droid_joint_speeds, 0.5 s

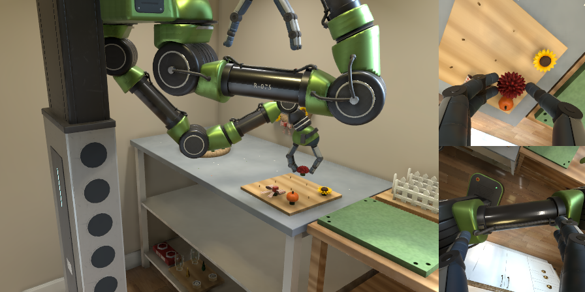R joints 60 79 129 -1 111 1, 173 -375 1350, -1 1 -100, 48 -88 -1, 126, tips 0 -75 146, 12 74 147, -12 74 147. L joints -33 35 84 18 -83 154, 591 -147 911, 1 0 -100, 47 -88 0, 41, tips 0 30 146, 12 -29 147, -12 -28 147. Torso joints 546. Base. Camera -362 -985 1371, 55 78 -30, 82 -58 1

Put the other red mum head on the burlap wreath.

[0.00, 0.00, 0.00, 0.00, 0.00, 0.00, 0.00, 0.000, 0.000, 0.000, 0.000, 0.000, 0.000, 0.000, 0.000, 0.000, 0.41, -0.18, 0.34, 0.18, -0.25, -0.18, 0.69, 0.000, 0.000, 0.000, 0.000, 0.000, 0.000, 0.000, 0.000, 0.000, 0.000, 0.000, 0.000, 0.000]
